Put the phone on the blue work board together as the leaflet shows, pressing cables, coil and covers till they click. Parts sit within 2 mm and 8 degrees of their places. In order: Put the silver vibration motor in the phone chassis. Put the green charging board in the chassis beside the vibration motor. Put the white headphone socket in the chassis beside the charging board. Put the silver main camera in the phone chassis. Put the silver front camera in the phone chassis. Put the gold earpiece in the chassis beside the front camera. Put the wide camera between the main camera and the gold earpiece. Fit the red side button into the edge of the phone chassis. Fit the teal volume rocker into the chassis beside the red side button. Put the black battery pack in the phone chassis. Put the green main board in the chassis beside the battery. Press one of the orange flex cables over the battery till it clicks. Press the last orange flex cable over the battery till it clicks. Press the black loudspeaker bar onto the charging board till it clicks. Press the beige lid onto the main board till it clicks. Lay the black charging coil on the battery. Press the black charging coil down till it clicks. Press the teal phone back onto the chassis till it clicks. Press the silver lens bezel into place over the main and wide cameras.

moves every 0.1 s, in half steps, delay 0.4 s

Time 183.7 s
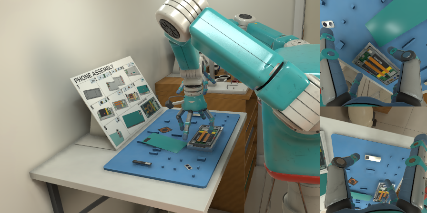C520 R533590547500600500552500415083t500452623i597500608m500549623r405500610e594532586 L523604476501600499409501542083t500548623i596500608m500451623r410500614e515507419

hold
L491490494t500493500m500509500r493500494
L477482487t500497500m500506500r494500495
L452480472t500485498i498500502m500523497r496500497
L432484459t500495500i500500501m500505500r496500496
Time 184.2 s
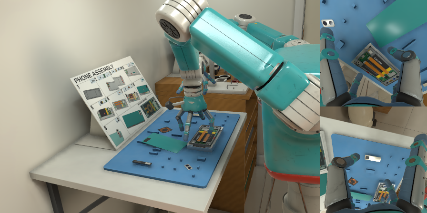C520 R533590547500600500552500415083t500452623i597500608m500549623r405500610e594532586 L523604475501600499409501541083t500548623i596500608m500451623r410500614e515507419

L417490451t500495500m500503500
L411494449m500496501
L408500448r498500498
L408504448501500502500i501500499r498500498
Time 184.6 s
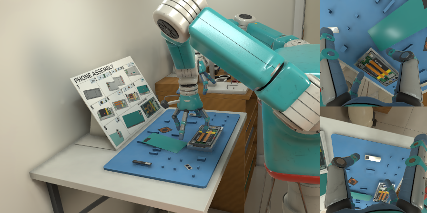C520 R533590547500600500552500415083t500452623i597500608m500549623r405500610e594532586 L518602472501600499409501541070t500543623i596500608m500459623r406500611e513507414

L412512450i502500498r498500498
L417518451
L433524460r498500498
L451526473r496500496
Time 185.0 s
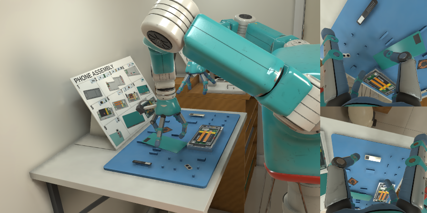C520 R533590547500600500552500415083t500452623i597500608m500549623r405500610e594532586 L499601461501600499409501541062t500538623i595500610m500463623r407500611e507510400

L473526484
L490522492e496508508
L499516498e499502510
L503508501e499502506
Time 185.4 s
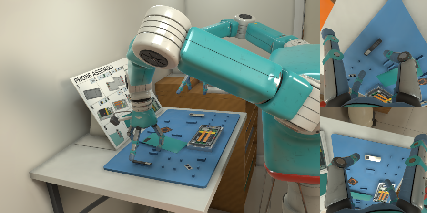C520 R533590547500600500552500415083t500452623i597500608m500549623r405500610e594532586 L482605451501600500409501542062t500538623i595500610m500463623r408500612e503517392

L503504501e497506502
L503502501
hold
hold
